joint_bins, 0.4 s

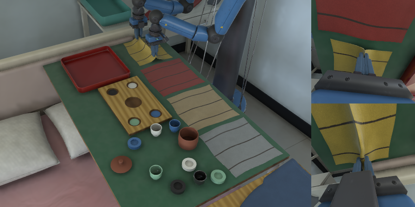R joints 2 -2 114 0 -111 -92, 419 -229 41, 2 0 -100, 100 -1 2, 12. L joints -36 10 100 -1 -109 -55, 421 -25 41, 2 0 -100, 100 -1 2, 3. Torso joints 637. Base. Camera 1183 1352 1097, -36 -64 -67, -88 48 2

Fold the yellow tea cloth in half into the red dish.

128 123 153 128 128 128 17 123 124 153 115 124 128 12 128 128 128 128
